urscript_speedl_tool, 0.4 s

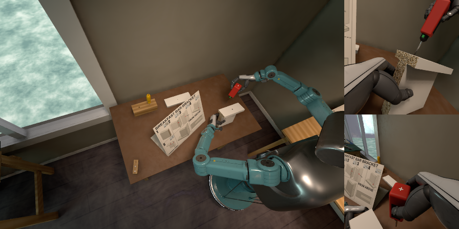R 502 856 646, -36 83 -43, -76 1 65, 35, tips 13 22 124, 20 72 126, 4 73 126. L 467 1069 521, 89 38 27, 29 0 -96, 24, tips 20 -26 124, 16 -67 125, 4 -64 124. Base. Camera 1910, 7 89 45, 100 -7 0

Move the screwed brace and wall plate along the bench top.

speedl(in_tool([0.000, 0.000, 0.000, 0.00, 0.00, 0.00]), a=5) # right
rq_move(201) # right
set_thumb([0.000, 0.000, 0.000]) # right
set_index([0.000, 0.000, 0.000]) # right
set_middle([0.000, 0.000, 0.000]) # right
speedl(in_tool([0.062, -0.001, 0.021, 0.00, -0.49, 0.03]), a=5) # left
rq_move(231) # left
set_thumb([-0.003, 0.000, 0.000]) # left
set_index([0.000, 0.000, 0.000]) # left
set_middle([-0.001, -0.003, 0.002]) # left
set_base([0.000, 0.000, 0.000])
